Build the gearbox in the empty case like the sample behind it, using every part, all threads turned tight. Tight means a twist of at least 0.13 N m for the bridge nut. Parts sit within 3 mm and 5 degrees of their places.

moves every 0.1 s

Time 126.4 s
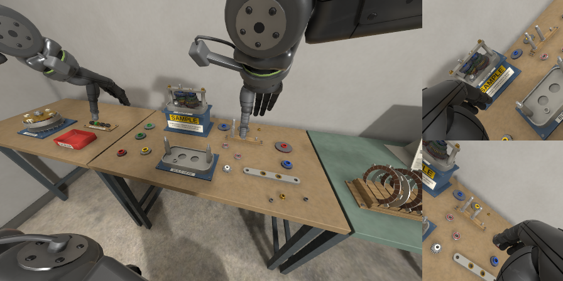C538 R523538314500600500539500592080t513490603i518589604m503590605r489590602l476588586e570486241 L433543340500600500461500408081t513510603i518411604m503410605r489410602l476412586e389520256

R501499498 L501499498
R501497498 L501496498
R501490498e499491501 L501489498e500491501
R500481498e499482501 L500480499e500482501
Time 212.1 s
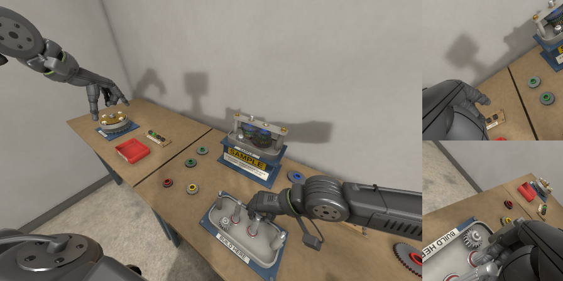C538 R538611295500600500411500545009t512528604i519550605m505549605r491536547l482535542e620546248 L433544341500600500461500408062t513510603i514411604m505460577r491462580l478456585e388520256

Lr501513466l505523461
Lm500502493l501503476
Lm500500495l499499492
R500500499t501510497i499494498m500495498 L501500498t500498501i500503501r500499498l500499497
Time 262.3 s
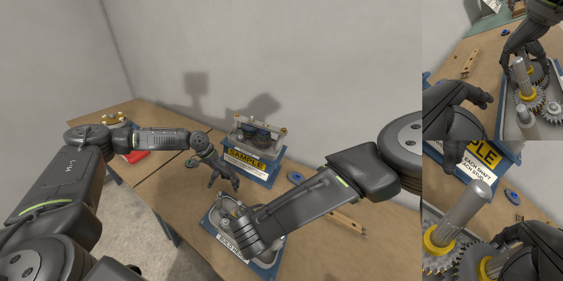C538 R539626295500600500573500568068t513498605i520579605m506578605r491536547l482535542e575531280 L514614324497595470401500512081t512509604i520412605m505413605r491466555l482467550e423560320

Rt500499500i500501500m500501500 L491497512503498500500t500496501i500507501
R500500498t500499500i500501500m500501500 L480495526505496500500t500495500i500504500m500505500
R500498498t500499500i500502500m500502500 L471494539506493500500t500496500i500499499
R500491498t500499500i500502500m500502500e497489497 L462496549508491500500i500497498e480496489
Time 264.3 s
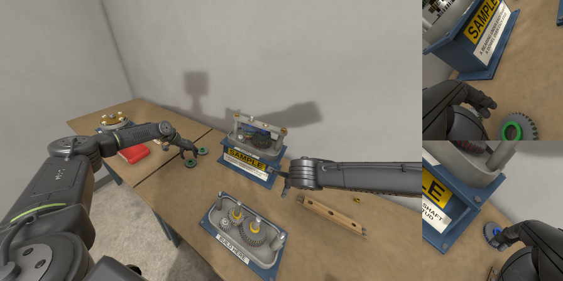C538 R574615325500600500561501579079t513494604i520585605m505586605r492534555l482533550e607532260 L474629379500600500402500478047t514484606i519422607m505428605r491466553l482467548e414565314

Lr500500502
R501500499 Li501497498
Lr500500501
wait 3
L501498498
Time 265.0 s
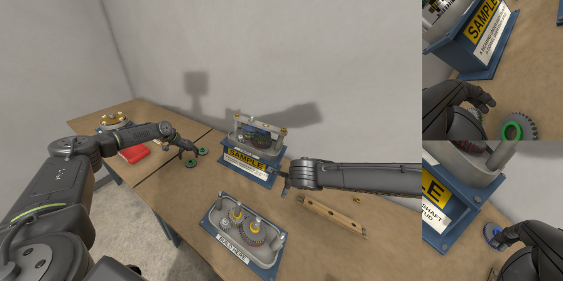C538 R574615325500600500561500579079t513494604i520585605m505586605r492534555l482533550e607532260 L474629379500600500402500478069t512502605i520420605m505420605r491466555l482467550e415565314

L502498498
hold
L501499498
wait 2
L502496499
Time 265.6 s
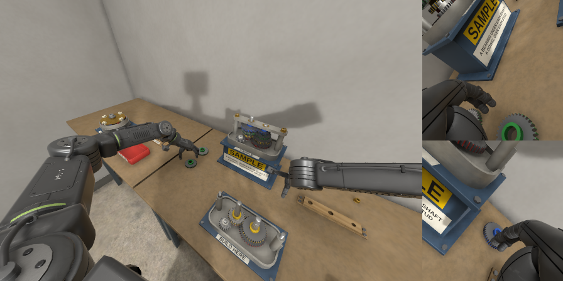C538 R574615325500600500561500579079t513494604i520585605m505586605r492534555l482533550e607532260 L474629379500600500402500478069t512502605i520420605m505420605r491466555l482467550e414565314

L503494499
L504503499
L504515499
L503524499e510509505
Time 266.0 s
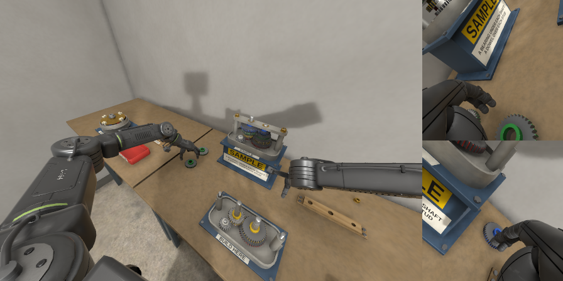C538 R574615325500600500561500579079t513494604i520585605m505586605r492534555l482533550e607532260 L475631379500600500403500478069t512502605i520420605m505420605r491466555l482467550e415566315

L503525500
L502522499
L501517498
L501510498
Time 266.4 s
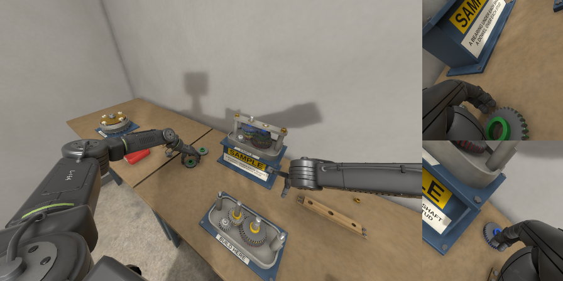C538 R574615325500600500561500579079t513494604i520585605m505586605r492534555l482533550e607532260 L475639379500600500402500478069t512502605i520420605m505420605r491466555l482467550e418569315

L500506499
L500502499
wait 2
Lt500499500i500503500m500503500
Lt500496500i500505500m500505500
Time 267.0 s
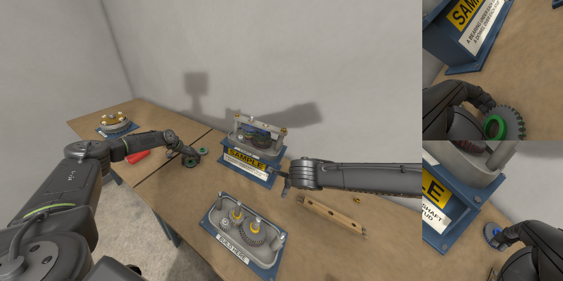C538 R574615325500600500561500579079t513494604i520585605m505586605r492534555l482533550e607532260 L475640379500600500402500478067t512501605i520421605m505421605r491466555l482467550e419570316

Li500505500m500505500
Lt500497500i500505500m500505500
Lt500497500i500505500m500505500
Lt500497500i500505500m500505500
Lt500497500i500501500m500505500
Lt501495500i500502500m500502500
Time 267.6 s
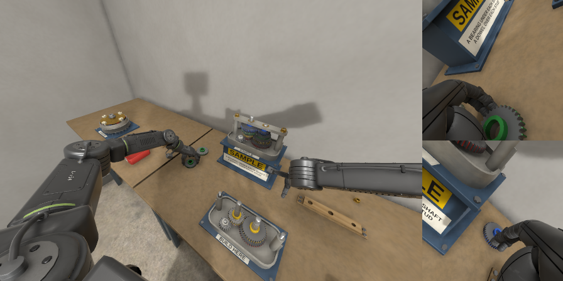C538 R574615325500600500561500579079t513494604i520585605m505586605r492534555l482533550e607532260 L475640379500600500402500478057t512497605i520427605m505427605r491466555l482467550e418570316

Lt501485500i499507500m500506499r500500498l501500499
Lt501475497i499512499m500511498l501500498
Lt501474497i499513499m500512498r500500497
L501497499t501474497i499515499m500514498l501500498
L501494498r500500498l501500498
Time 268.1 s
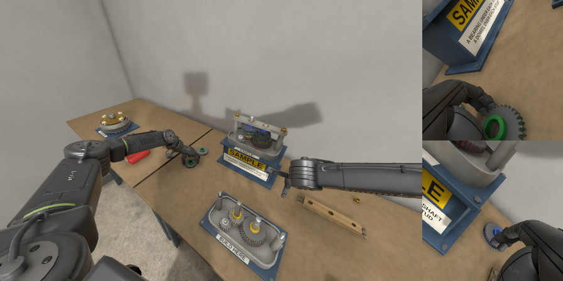C538 R574615325500600500561500579079t513494604i520585605m505586605r492534555l482533550e607532260 L475640379500600500402500478054t512495605i520428605m505428605r492466553l482467548e418570316

L501487497r500500498
L502478494t502473496r500500498l500500498
L505464485
L509451473r500500498l500500498
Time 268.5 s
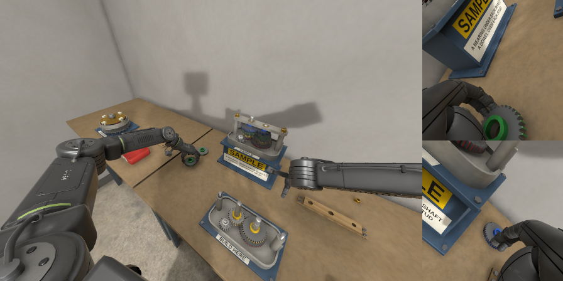C538 R574615325500600500561500579079t513494604i520585605m505586605r492534555l482533550e607532260 L476634377500600500403500478054t512495605i520429605m505429605r492467551l482467545e415567314

L512439463e473471484
L515433457e474470483
L516431453r500499498l500499499
L519433450
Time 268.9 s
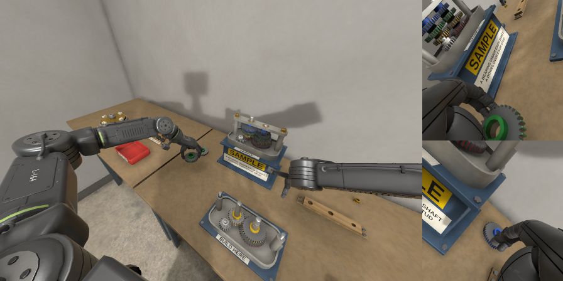C538 R574615325500600500561500579079t513494604i520585605m505586605r492534555l482533550e607532260 L481612363500600501403500478054t512495605i520428605m505429605r492467549l482467544e406557308

L523437446
L527443442
L533453438
L538464434
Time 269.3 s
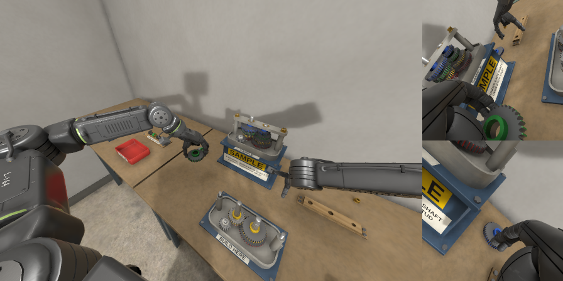C538 R574615325500600500561500579079t513494604i520585605m505586605r492534555l482533550e607532260 L490591344500600501403500477054t512495605i520428605m505429605r492466548l482466543e402551304

L544477432e515487513
L548488431e524485520
L552500433e537486528
L555509436e549488534
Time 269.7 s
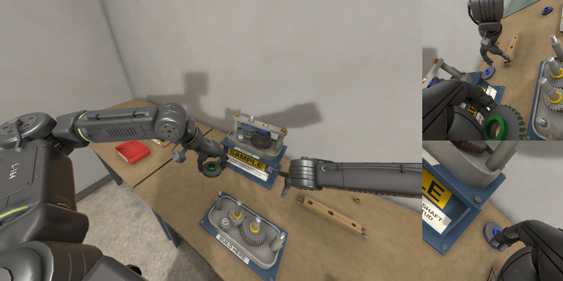C538 R574615325500600500561500579079t513494604i520585605m505586605r492534555l482533550e607532260 L506586320499600501403499477054t512495605i520428605m505429605r492466548l482466543e409547311

L558518441e564491537
L559525446e574498536
L555529455e575507530
L548529464e567513522
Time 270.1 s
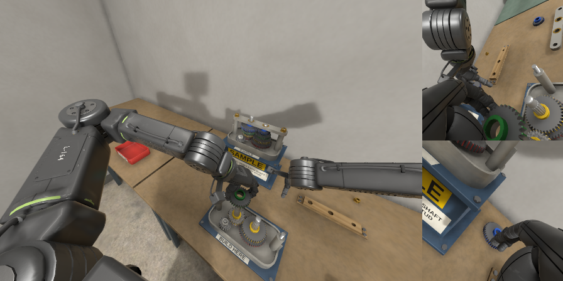C538 R574615325500600500561500579079t513494604i520585605m505586605r492534555l482533550e607532260 L526594302499600501403499478054t512495605i520428605m505429605r492466548l482466543e433545323

L537524475e551514514
L526519483e538513507
L515512489e521509504
L508506494500500499500e510505502
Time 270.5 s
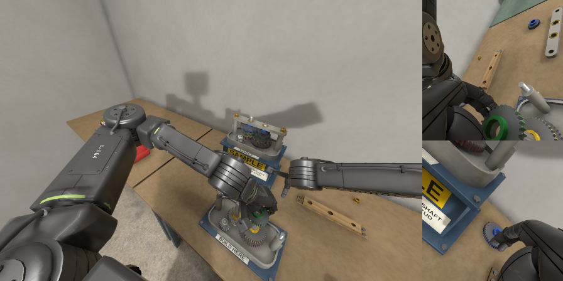C538 R574615325500600500561500579079t513494604i520585605m505586605r492534555l482533550e607532260 L537602295499600500402499478054t512495605i520428605m505429605r492466548l482466543e449549327

hold
L501500498
hold
hold
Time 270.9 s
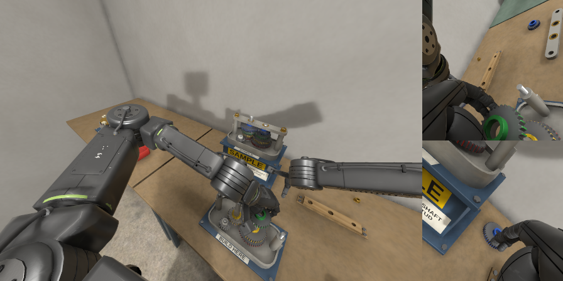C538 R574615325500600500561500579079t513494604i520585605m505586605r492534555l482533550e607532260 L538603294500600500403500478054t512495605i520428605m505429605r492466548l482466543e450549327

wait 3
L499499499
hold
hold
L499503500
L500507500
L500508500
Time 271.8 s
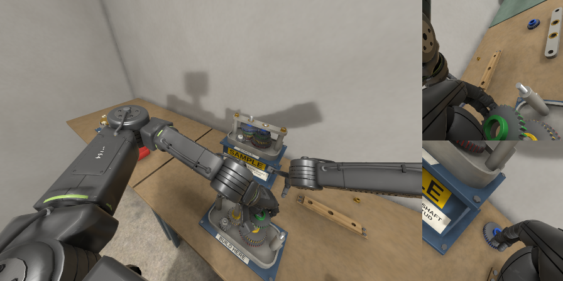C538 R574615325500600500561500579079t513494604i520585605m505586605r492534555l482533550e607532260 L538604295500600500403500478054t512495605i520428605m505429605r492466548l482466543e450550327

L500507500
L500506499
L500506499
L500505499
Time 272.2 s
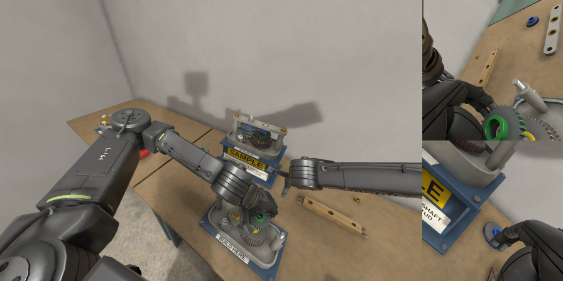C538 R574615325500600500561500579079t513494604i520585605m505586605r492534555l482533550e607532260 L538607295500600500403500478054t512495605i520428605m505429605r492466548l482466543e450553327

L500503499
hold
L499500499
hold
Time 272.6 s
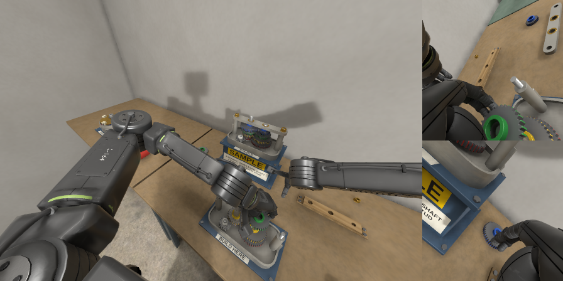C538 R574615325500600500561500579079t513494604i520585605m505586605r492534555l482533550e607532260 L538608295500600500403500478054t512495605i520428605m505429605r492466548l482466543e450553327

hold
hold
L500505498
L500512498
L500519499
